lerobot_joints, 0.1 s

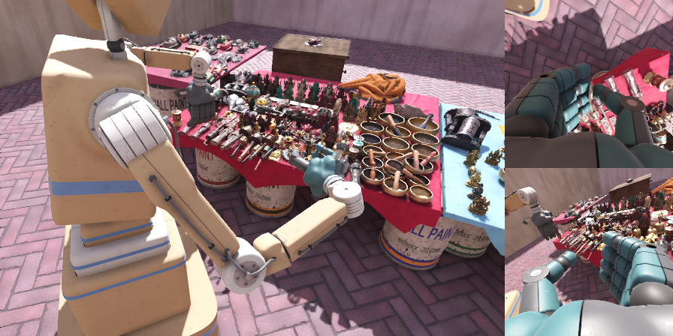R joints 33 24 87 101 -75 39, 612 -68 656, 16 98 -14, 92 -20 -34, 49, tips 0 -39 180, 43 36 183, 14 36 183, -14 36 183, -43 36 183. L joints 6 81 120 74 -97 -42, 387 483 582, -10 13 -99, -29 94 16, 2, tips 0 19 179, 43 -8 183, 14 -8 183, -14 -8 183, -43 -8 183. Torso joints 189. Camera 80 -767 1207, 35 74 -57, 91 -41 4
{"right_j1.pos": 33.4, "right_j2.pos": 24.1, "right_j3.pos": 87.1, "right_j4.pos": 101.3, "right_j5.pos": -75.4, "right_j6.pos": 38.9, "right_grip.pos": 32, "right_thumb_x.pos": 0.0, "right_thumb_y.pos": -39.4, "right_thumb_z.pos": 180.1, "right_index_x.pos": 42.7, "right_index_y.pos": 35.9, "right_index_z.pos": 183.4, "right_middle_x.pos": 14.2, "right_middle_y.pos": 35.9, "right_middle_z.pos": 183.4, "right_ring_x.pos": -14.2, "right_ring_y.pos": 35.9, "right_ring_z.pos": 183.4, "right_little_x.pos": -42.7, "right_little_y.pos": 35.9, "right_little_z.pos": 183.4, "left_j1.pos": 5.8, "left_j2.pos": 80.6, "left_j3.pos": 120.2, "left_j4.pos": 73.9, "left_j5.pos": -96.9, "left_j6.pos": -41.5, "left_grip.pos": 1, "left_thumb_x.pos": 0.0, "left_thumb_y.pos": 19.2, "left_thumb_z.pos": 178.8, "left_index_x.pos": 42.7, "left_index_y.pos": -8.3, "left_index_z.pos": 182.8, "left_middle_x.pos": 14.2, "left_middle_y.pos": -8.3, "left_middle_z.pos": 182.8, "left_ring_x.pos": -14.2, "left_ring_y.pos": -8.4, "left_ring_z.pos": 182.8, "left_little_x.pos": -42.7, "left_little_y.pos": -8.3, "left_little_z.pos": 182.8, "t1.pos": 189.5}

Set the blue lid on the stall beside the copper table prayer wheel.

{"right_j1.pos": 33.4, "right_j2.pos": 24.2, "right_j3.pos": 87.2, "right_j4.pos": 101.3, "right_j5.pos": -75.4, "right_j6.pos": 39.0, "right_grip.pos": 32, "right_thumb_x.pos": 0.0, "right_thumb_y.pos": -39.7, "right_thumb_z.pos": 180.1, "right_index_x.pos": 42.7, "right_index_y.pos": 36.0, "right_index_z.pos": 183.3, "right_middle_x.pos": 14.2, "right_middle_y.pos": 36.0, "right_middle_z.pos": 183.3, "right_ring_x.pos": -14.2, "right_ring_y.pos": 36.0, "right_ring_z.pos": 183.3, "right_little_x.pos": -42.7, "right_little_y.pos": 36.0, "right_little_z.pos": 183.3, "left_j1.pos": 5.9, "left_j2.pos": 85.0, "left_j3.pos": 112.8, "left_j4.pos": 78.1, "left_j5.pos": -94.8, "left_j6.pos": -38.8, "left_grip.pos": 0, "left_thumb_x.pos": 0.0, "left_thumb_y.pos": 14.4, "left_thumb_z.pos": 177.0, "left_index_x.pos": 42.7, "left_index_y.pos": -6.2, "left_index_z.pos": 182.0, "left_middle_x.pos": 14.2, "left_middle_y.pos": -6.2, "left_middle_z.pos": 182.0, "left_ring_x.pos": -14.2, "left_ring_y.pos": -6.2, "left_ring_z.pos": 182.0, "left_little_x.pos": -42.7, "left_little_y.pos": -6.5, "left_little_z.pos": 182.0, "t1.pos": 189.4}
